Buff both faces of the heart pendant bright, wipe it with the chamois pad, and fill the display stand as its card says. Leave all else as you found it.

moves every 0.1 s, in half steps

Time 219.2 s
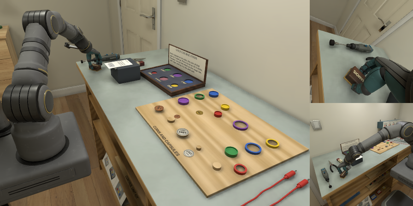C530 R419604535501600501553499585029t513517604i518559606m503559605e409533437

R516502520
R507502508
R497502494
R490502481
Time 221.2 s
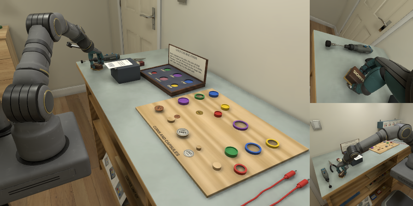C530 R421604537500600500553500585029t513517604i518559606m503559605e410534438

R487500477
R495502488
R505502503
R513502518
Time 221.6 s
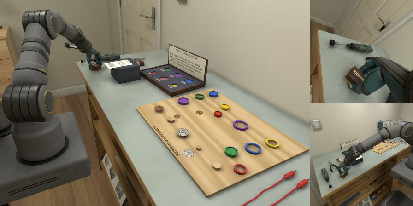C530 R419604535501600500553499585029t513517604i518559606m503559605e409532437

R515500522
R509502509
R499500493
R490502481
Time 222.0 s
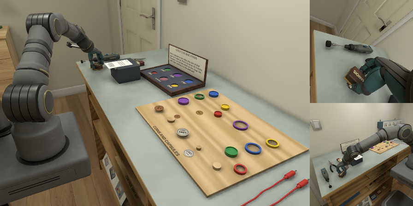C530 R421604537500600500553500585029t513517604i518559606m503559605e410534438

R487500477
R495500488
R505502503
R514502517
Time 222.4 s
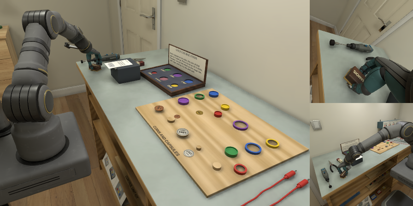C530 R419604535501600500553499585029t513517604i518559606m503559605e409532437

R515500522
R509502509
R498500495
R492500482
